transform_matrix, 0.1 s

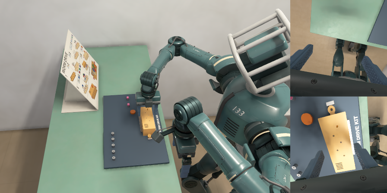R 401 -237 90, 0 -1 -100, -100 0 0, 68. L 359 208 327, 0 0 -100, 0 -100 0, 110. Base. Camera 544 720 1047, -10 -74 -66, -99 11 2
right matrix: 0.002 -1.000 0.004 0.401 -1.000 -0.002 -0.006 -0.237 0.006 -0.004 -1.000 0.090; gripper: 0.068
left matrix: 1.000 0.000 0.000 0.359 0.000 -1.000 0.000 0.208 0.000 0.000 -1.000 0.327; gripper: 0.110
base: 0.000 0.000 0.000

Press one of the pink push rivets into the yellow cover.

right matrix: 0.002 -1.000 0.004 0.414 -1.000 -0.002 -0.006 -0.257 0.006 -0.004 -1.000 0.101; gripper: 0.053
